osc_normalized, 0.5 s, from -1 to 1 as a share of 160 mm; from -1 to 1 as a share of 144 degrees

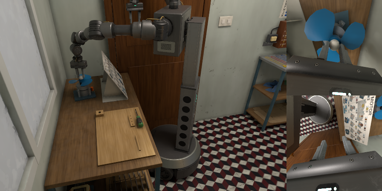R 311 44 533, 0 0 -100, 82 58 0, 48. L 662 301 166, 0 0 -100, 96 27 0, 29. Base. Camera -280 1459 842, 30 -80 -52, -94 -35 -2

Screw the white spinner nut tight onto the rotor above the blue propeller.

[0.000, 0.000, 0.000, 0.000, 0.000, 0.000, 0.14, 0.002, 0.002, -0.001, 0.000, 0.001, -0.445, 0.63, 0.000, 0.000, 0.000]
